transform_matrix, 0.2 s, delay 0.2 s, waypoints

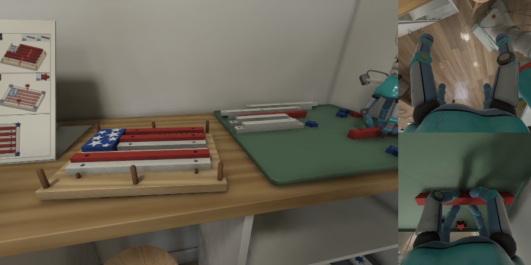R 196 -688 27, 1 -1 -100, -95 -30 -1, 29, tips 0 -21 124, 22 0 124, 0 22 124, -22 0 123. L 332 249 203, 0 0 -100, 0 -100 0, 126, tips 0 73 123, 73 0 123, 0 -73 123, -73 0 123. Base. Head -38 24. Camera 149 -57 202, 72 -56 -41, -62 -79 0
right matrix: 0.299 -0.954 0.010 0.196 -0.954 -0.299 -0.008 -0.688 0.010 -0.008 -1.000 0.027; gripper: 0.029; thumb: 0.000 -0.021 0.124; index: 0.022 0.000 0.124; middle: 0.000 0.022 0.124; ring: -0.022 0.000 0.123
left matrix: 1.000 0.000 -0.002 0.332 0.000 -1.000 0.000 0.249 -0.002 0.000 -1.000 0.203; gripper: 0.126; thumb: 0.000 0.073 0.123; index: 0.073 0.000 0.123; middle: 0.000 -0.073 0.123; ring: -0.073 0.000 0.123
base: 0.000 0.000 0.000
head: -0.663 0.420

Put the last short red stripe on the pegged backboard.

right matrix: 0.299 -0.954 0.005 0.196 -0.954 -0.299 -0.014 -0.688 0.015 -0.001 -1.000 0.028; gripper: 0.006; thumb: 0.000 0.002 0.111; index: -0.009 0.000 0.105; middle: 0.000 -0.009 0.105; ring: 0.008 0.000 0.105
left matrix: 1.000 0.000 -0.001 0.332 0.000 -1.000 0.000 0.249 -0.001 0.000 -1.000 0.203
head: -0.652 0.422
